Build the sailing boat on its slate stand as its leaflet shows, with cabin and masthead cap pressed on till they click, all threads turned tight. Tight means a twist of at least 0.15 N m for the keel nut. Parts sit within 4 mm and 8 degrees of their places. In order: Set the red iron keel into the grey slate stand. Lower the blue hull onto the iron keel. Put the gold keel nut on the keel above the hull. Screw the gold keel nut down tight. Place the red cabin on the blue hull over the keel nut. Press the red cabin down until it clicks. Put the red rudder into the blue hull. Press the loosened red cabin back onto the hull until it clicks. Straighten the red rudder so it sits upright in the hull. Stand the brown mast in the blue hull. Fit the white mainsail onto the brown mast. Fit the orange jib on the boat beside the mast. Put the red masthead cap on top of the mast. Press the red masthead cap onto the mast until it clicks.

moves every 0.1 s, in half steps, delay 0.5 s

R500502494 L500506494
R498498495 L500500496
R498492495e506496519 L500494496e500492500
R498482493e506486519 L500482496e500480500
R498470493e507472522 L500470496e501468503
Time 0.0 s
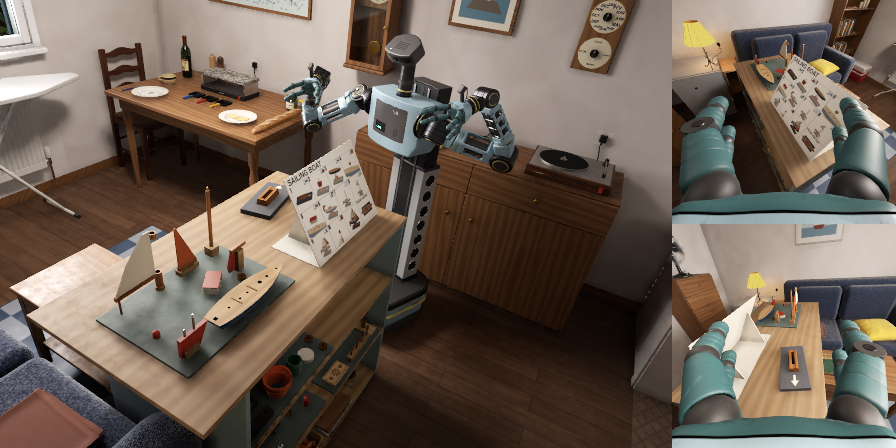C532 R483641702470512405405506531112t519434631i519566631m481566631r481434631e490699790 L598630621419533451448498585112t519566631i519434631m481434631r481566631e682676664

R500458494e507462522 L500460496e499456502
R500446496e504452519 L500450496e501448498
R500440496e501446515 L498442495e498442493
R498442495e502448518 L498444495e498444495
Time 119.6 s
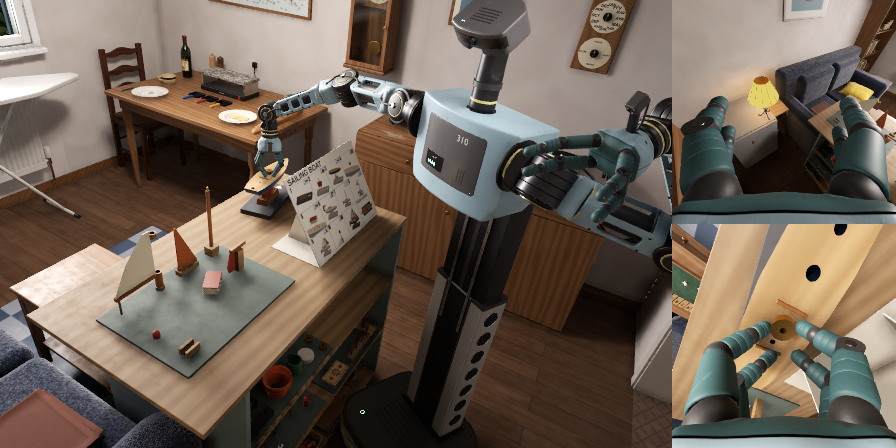C532 R459694639502599490599500514021t519482630i519518631m481510629r481489629e524607624 L591568399413533462459498591112t519566631i519434631m481434631r481566631e681613432

R502498501500502500500
R498498499500516500500
R496498499500536500500
R494498500499558502500
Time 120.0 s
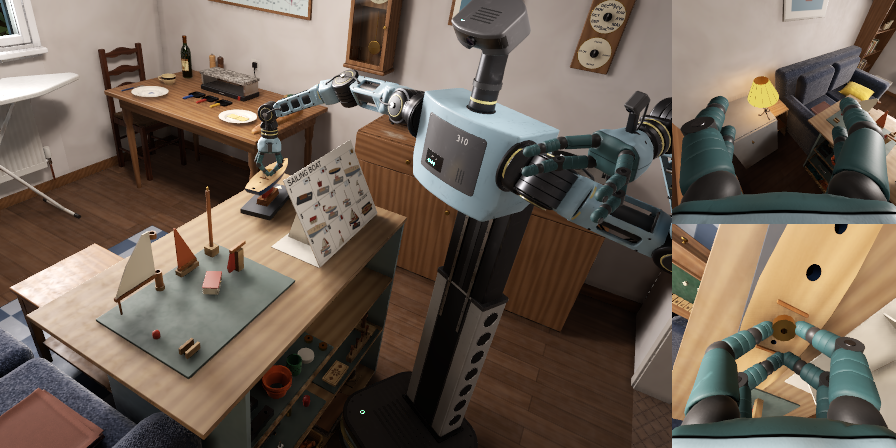C532 R459694639502599490599500514018t519483630i519518630m481504626r481494626e524607624 L591568399413533462459498591112t519566631i519434631m481434631r481566631e681613432

R491498501499574502500
R491498501500580500500
R491498501500576500500t500524488i500463477m500478485r500523485
R496498500500554500500i500464478
hold
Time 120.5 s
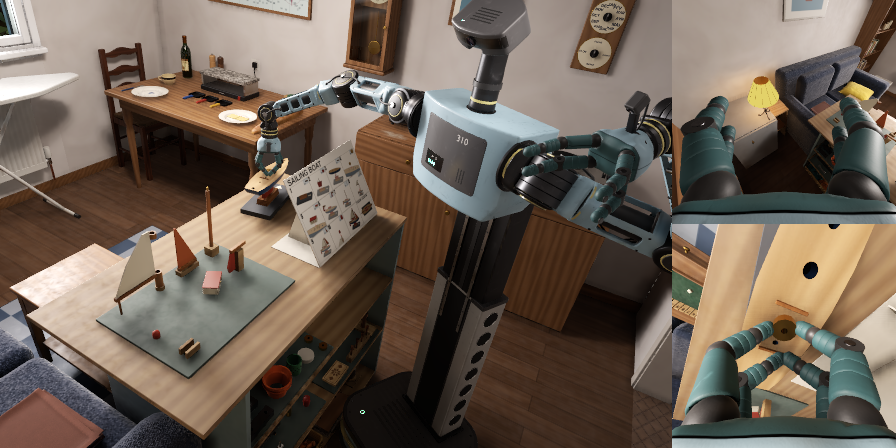C532 R458694639500599490600500498018t519484630i519517630m481504626r481494626e524607624 L591568399413533462459498591112t519566631i519434631m481434631r481566631e681613432

hold
R503498499500504500500
Rt501523489r500522486
hold
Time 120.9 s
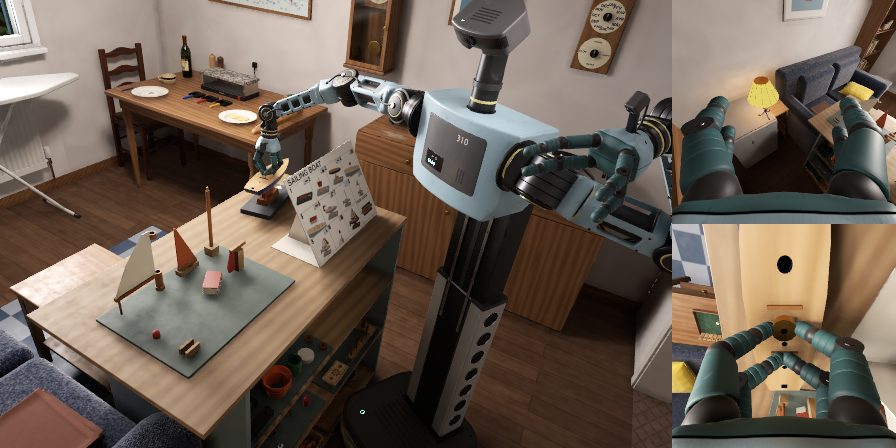C532 R456694640496599491591500458017t518484630i519517630m481504626r481494626e524606624 L591568399413533462459498591112t519566631i519434631m481434631r481566631e681613432

R500498500500510500500
R499498502500526500500
R497498501500534500500
hold
R500498500
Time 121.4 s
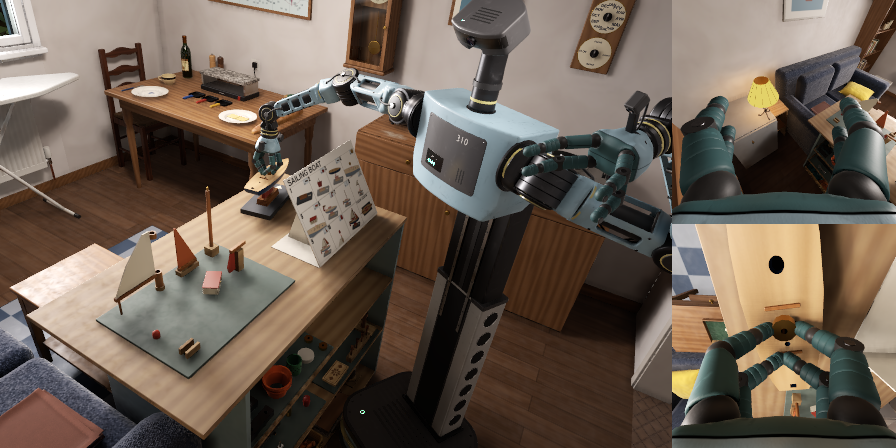C532 R456694640495599491589500454017t518484630i519517630m481504626r481494626e525606624 L591568399413533462459498591112t519566631i519434631m481434631r481566631e681613432

hold
hold
R499498502500520500500
R499498504500534500500
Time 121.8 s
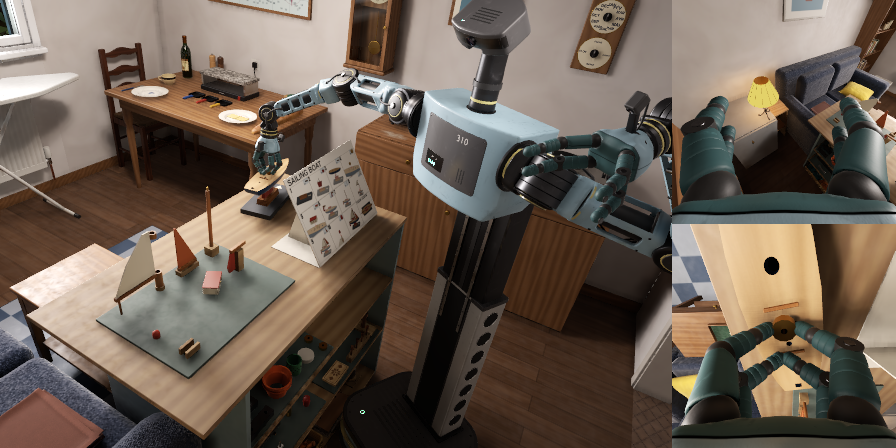C532 R456694640494599491582500443017t518484630i519517630m481504626r481494626e525606624 L591568399413533462459498591112t519566631i519434631m481434631r481566631e681613432

R499498504500534500500
Ri499464479m500479486
hold
hold
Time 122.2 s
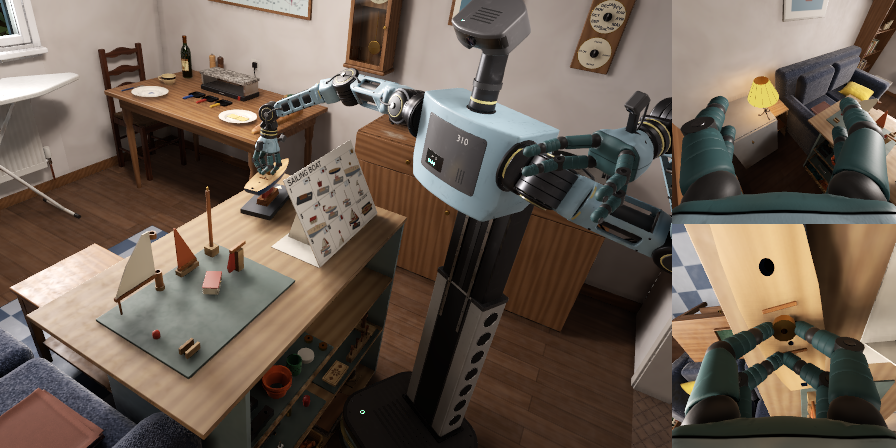C532 R455694640494599491581500441017t518484630i519517630m481504626r481494626e525606624 L591568399413533462459498591112t519566631i519434631m481434631r481566631e681613432

hold
R500498500502518501500
R499498502502534501500
R499498504500534500500i499464479
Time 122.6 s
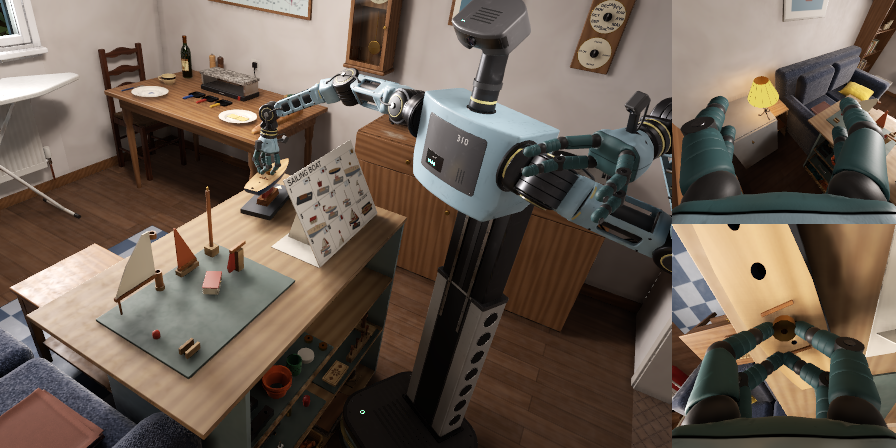C532 R455694640493599492571500429017t518484630i519517630m481504626r481494626e525606624 L591568399413533462459498591112t519566631i519434631m481434631r481566631e681613432

R499498502i499464479
Ri499464479
Ri499464479
Ri498464479
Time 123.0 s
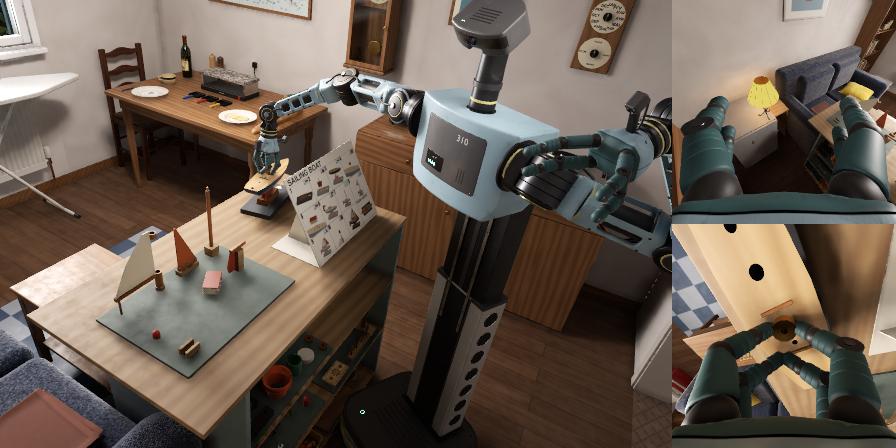C532 R455694641492599493565500424018t518484630i519517630m481504626r481494626e525606624 L591568399413533462459498591112t519566631i519434631m481434631r481566631e681613432

Ri498464479
Rt501512496i499480492m500489494r500512494
Rt499500500i500501500m500499500r500499500
Rt500498500i500502500m500502500r500498500
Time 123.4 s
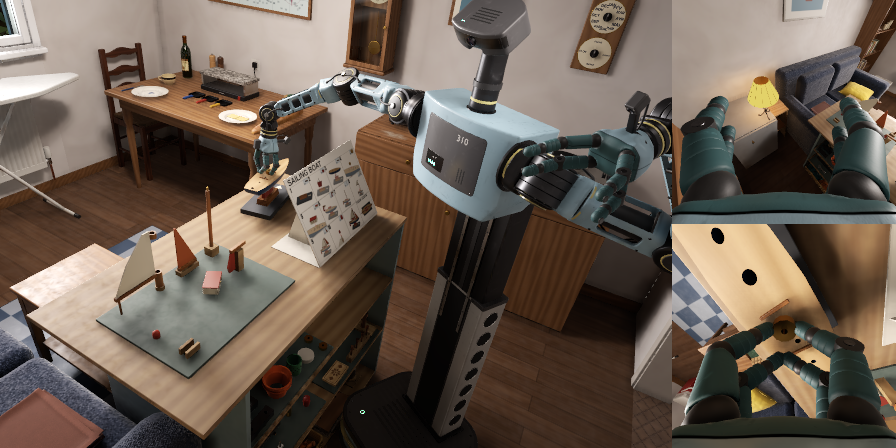C532 R455694641492599494558500419018t518483630i519518631m481505626r481494626e525606624 L591568399413533462459498591112t519566631i519434631m481434631r481566631e681613432

Rt500496500i500504500m500504500r500496500
Rt501494500i500505500m500511502r500491502
Rt501494500i500505500m500513503r500489503
Rt501497500i500502500m500512503r500489503
Rm500509502r500492502
R503492499t500497500i500504500m500510501r500490501
R503484499t500496501m500508501r500492501
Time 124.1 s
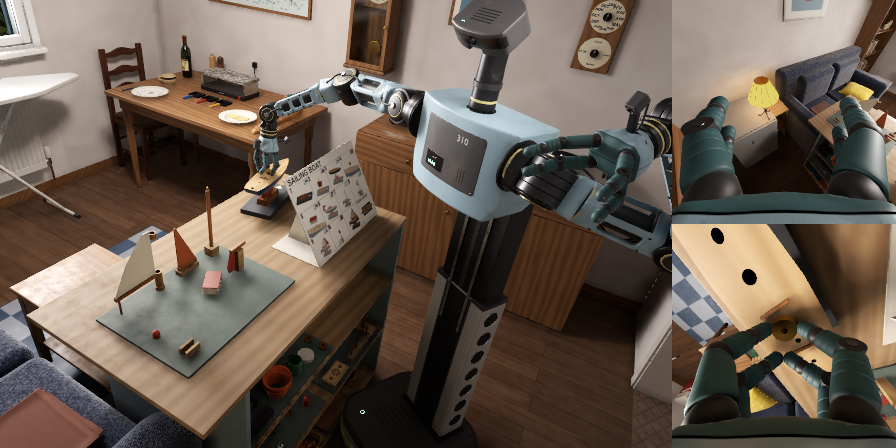C532 R454694641492599494558500418027t518479630i519522631m481509627r481489627e525606624 L591568399413533462459498591112t519566631i519434631m481434631r481566631e681613432

R501472498
R501460498
R501458498500480500500
R502462501500442500500
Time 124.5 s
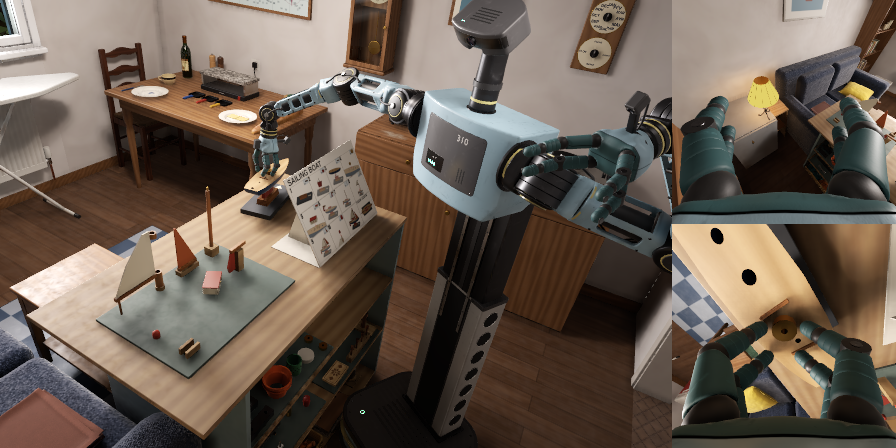C532 R454694641492599494558500418034t518475630i519525631m481522630r481478630e525606624 L591568399413533462459498591112t519566631i519434631m481434631r481566631e681613432

R500468500500406500500
R500472500500386500500
R500474500500380500500
R500476500500378500500
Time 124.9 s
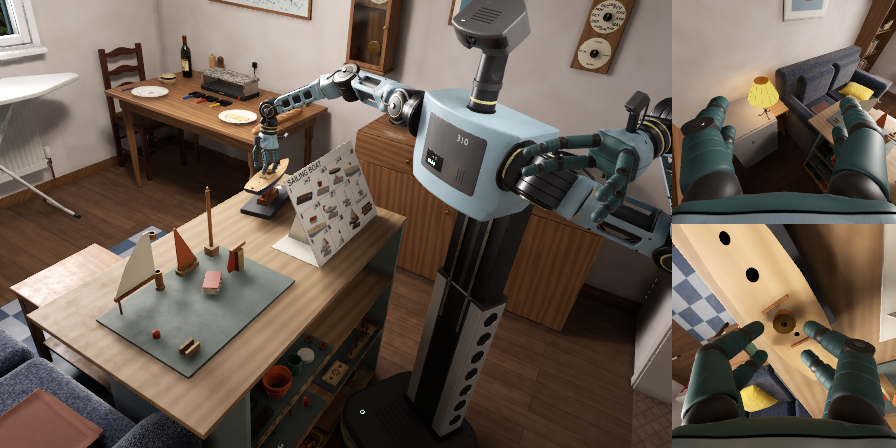C532 R454689641492599494559500419040t518472631i519528631m481528631r481472631e525601625 L591568399413533462459498591112t519566631i519434631m481434631r481566631e681613432

R502476501500376500500
R503476499500376500500
R503478499500398500500
R501486498500436500500
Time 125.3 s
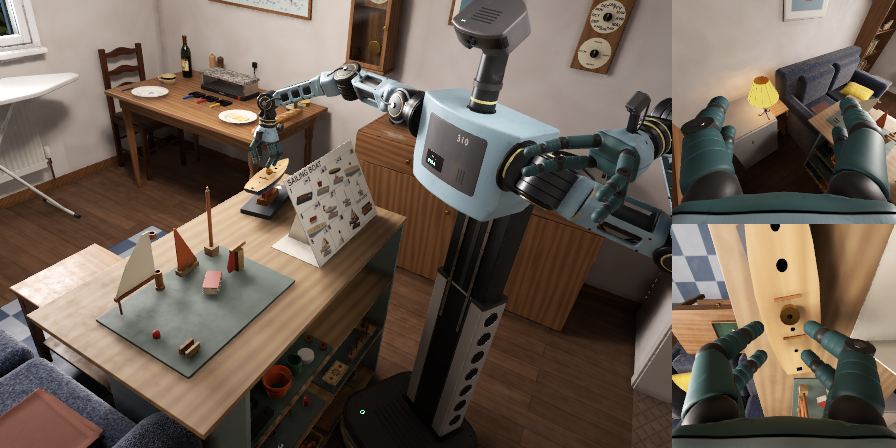C532 R454684641496599490593500464040t518472631i519528631m481528631r481472631e525603624 L591568399413533462459498591112t519566631i519434631m481434631r481566631e681613432

R501494498500470500500
hold
R502498501
hold
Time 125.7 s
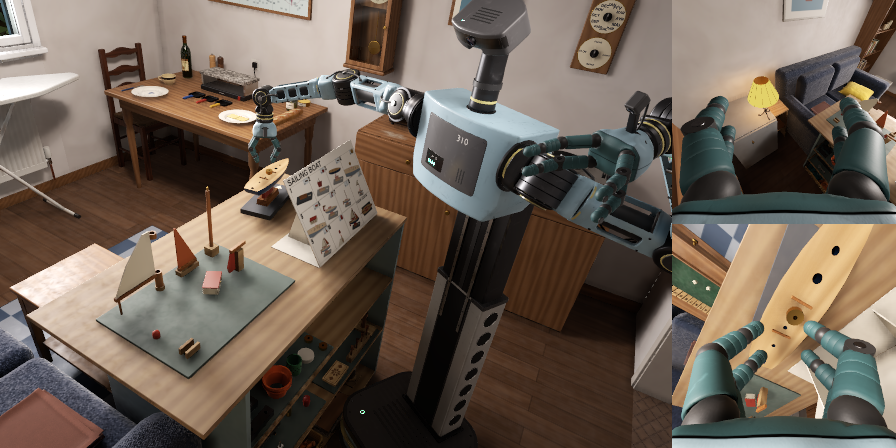C532 R454680641503599490595500530040t518472631i519528631m481528631r481472631e523607623 L591568399413533462459498591112t519566631i519434631m481434631r481566631e681613432

hold
B505504495
B512509488
B514511486
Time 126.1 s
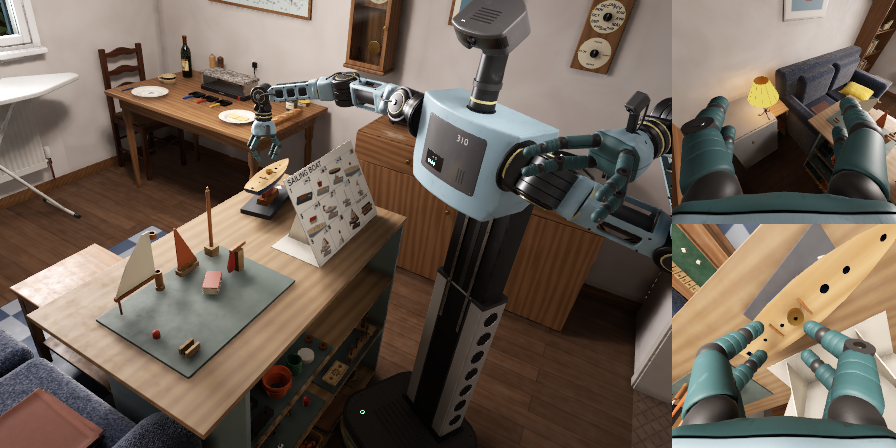C532 R454680641505599491590500543040t518472631i519528631m481528631r481472631e522608622 L591568399413533462459498591112t519566631i519434631m481434631r481566631e681613432

B509507492
hold
B501500500
B501501498
B502502497
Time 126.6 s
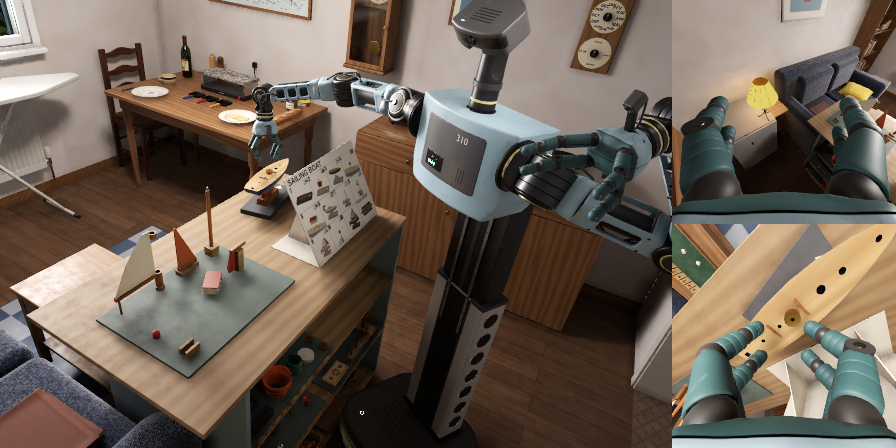C532 R456680642504599490591500541040t518472631i519528631m481528631r481472631e523607620 L588567397413532464461498592112t519566631i519434631m481434631r481566631e676613426

B503503496
B505503496
B506504495
B506505494
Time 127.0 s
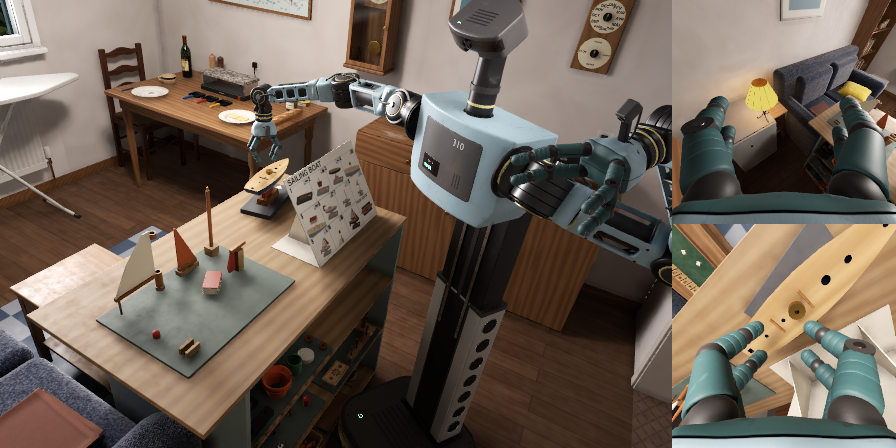C532 R455680640504599491592500540040t518472631i519528631m481528631r481472631e523607620 L585568393412533465462498592112t519566631i519434631m481434631r481566631e675613424

B506506494
B507506493
B508505493
B508506492
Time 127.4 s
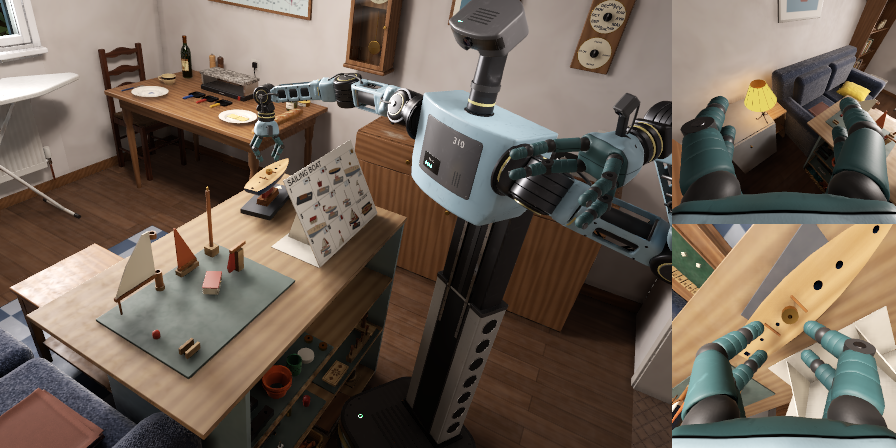C532 R456680640504599490592500539040t518472631i519528631m481528631r481472631e523607619 L583568392412533466463498593112t519566631i519434631m481434631r481566631e673613421

B508506492
B508507492
B509507492
B509507492
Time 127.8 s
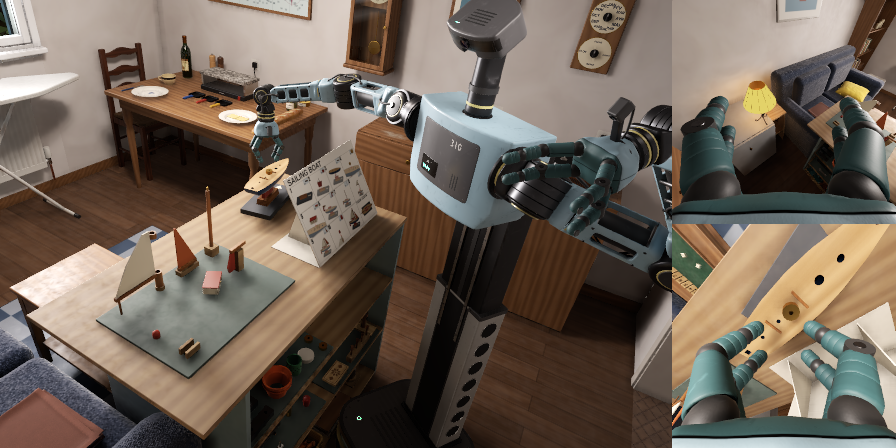C532 R457680640504599490593500537040t518472631i519528631m481528631r481472631e524608617 L579568390411533467465498594112t519566631i519434631m481434631r481566631e670613417

B509507491
B508507492
B508507492
B508506492
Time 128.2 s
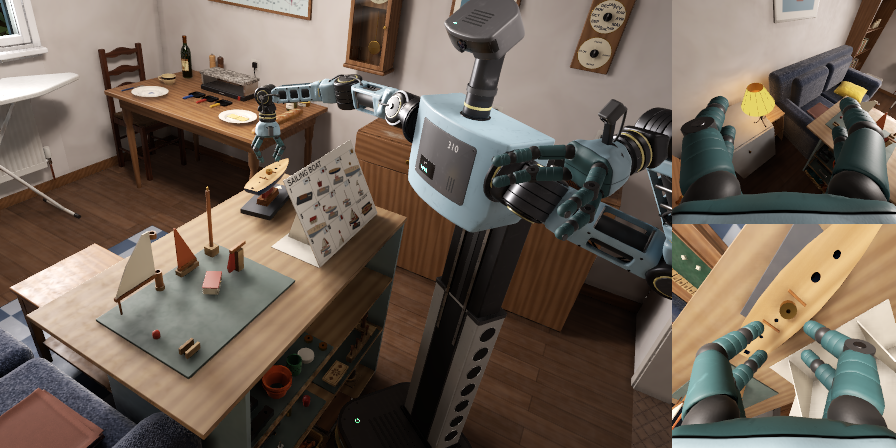C532 R458680639504599490594500535040t518472631i519528631m481528631r481472631e524608614 L574568386411533469467498594112t519566631i519434631m481434631r481566631e665613411

R503498499 B508506492
B508506493
B508505493
B507505494
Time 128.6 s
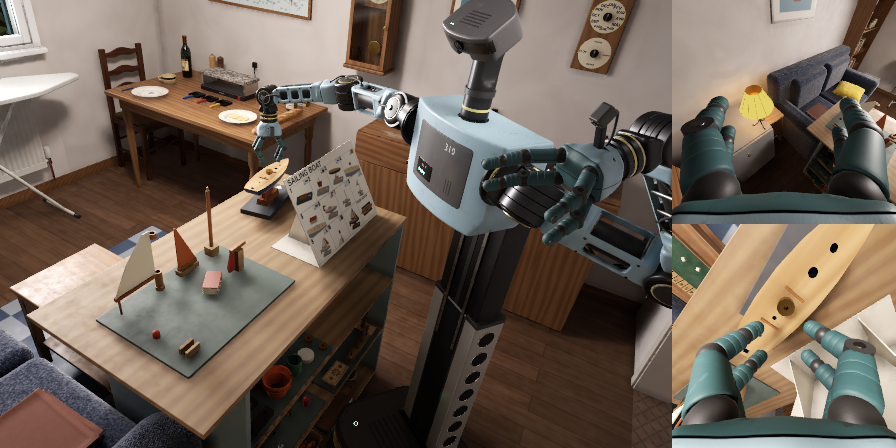C532 R459680638504599490595500533040t518472631i519528631m481528631r481472631e525608612 L569568383410533472469498595112t519566631i519434631m481434631r481566631e661613405

B506505494
B505504495
B504503495
B503503497
